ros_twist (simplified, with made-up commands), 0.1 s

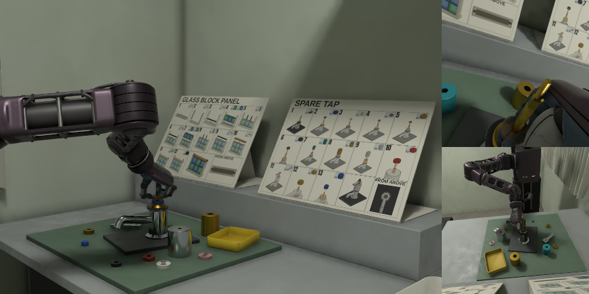R 558 -83 920, 12 32 -94, 93 -36 0, 16, tips 14 19 91, 14 58 92, 5 37 55, -8 33 49, -18 33 45. Camera -186 -1143 1202, 67 74 -11, 74 -67 1

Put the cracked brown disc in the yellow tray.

twist: {linear: {x: 0.000, y: 0.000, z: 0.079}, angular: {x: 0.00, y: 0.00, z: 0.00}}
gripper: {position: 0.001}
thumb: {thumb_x: 0.000, thumb_y: 0.000, thumb_z: 0.000}
index: {index_x: 0.000, index_y: 0.000, index_z: 0.000}
middle: {middle_x: 0.000, middle_y: 0.005, middle_z: -0.015}
ring: {ring_x: 0.000, ring_y: 0.000, ring_z: 0.000}
little: {little_x: 0.000, little_y: 0.000, little_z: 0.000}
